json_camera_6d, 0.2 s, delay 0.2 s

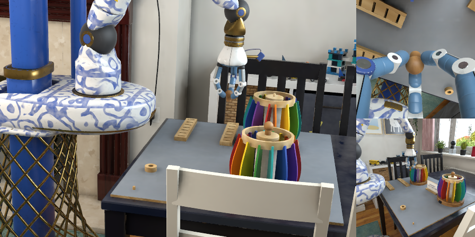R 158 -78 1793, -6 95 30, -28 28 -92, 19, tips 0 -18 146, 14 8 146, -16 9 146. Base. Camera 640, 4 -95 -29
{"arm": {"position": [0.158, -0.078, 1.793], "rotation": [0.959, 0.140, -0.245, -0.276, 0.276, -0.921], "gripper": 0.019, "thumb": [0.000, -0.018, 0.146], "index": [0.014, 0.008, 0.146], "middle": [-0.016, 0.009, 0.146]}, "base": [0.000, 0.000, 0.000]}

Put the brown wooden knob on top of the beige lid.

{"arm": {"position": [0.228, -0.118, 1.802], "rotation": [0.957, 0.164, -0.239, -0.277, 0.277, -0.920], "gripper": 0.004, "thumb": [0.000, -0.012, 0.143], "index": [0.006, 0.003, 0.142], "middle": [-0.007, 0.003, 0.142]}, "base": [0.000, 0.000, 0.000]}
